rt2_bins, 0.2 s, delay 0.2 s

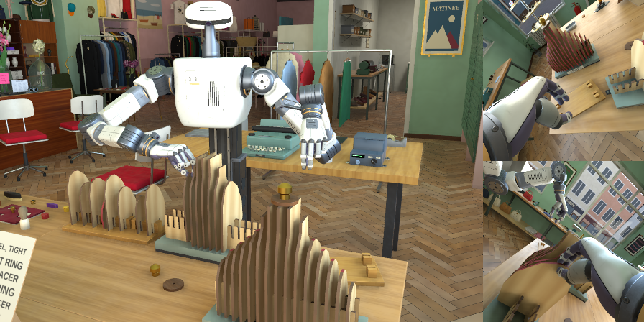R 506 85 254, 0 54 -84, 3 84 54, 4, tips 15 41 124, 22 60 126, 5 58 126, -10 40 67, -22 39 60. L 440 440 293, 0 0 -100, -98 -17 0, 23, tips 15 -28 124, 23 -66 126, 6 -66 125, -10 -40 66, -21 -39 59. Base. Camera 1703 600 637, -93 -27 -26, -28 96 -1

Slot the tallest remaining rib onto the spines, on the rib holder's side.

0 128 128 124 128 128 128 255 128 128 128 128 128 128 128 128 128 128 128 128 128 128 128 128 128 128 128 128 128 194 128 128 128 128 128 128 128 128 128 128 128 128 128 128 128 128 128 128
